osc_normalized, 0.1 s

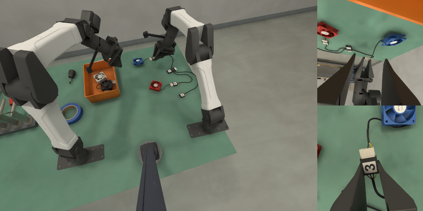R 517 -133 71, -9 38 -92, 99 12 -5, 23. L 456 69 131, 17 -62 -76, 97 23 4, 45. Camera -97 -15 627, 46 -11 -88, -23 -97 0

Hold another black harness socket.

[-0.030, 0.036, 0.046, 0.041, 0.007, 0.013, 0.50, 0.035, -0.126, 0.021, -0.162, -0.022, -0.011, -0.21]
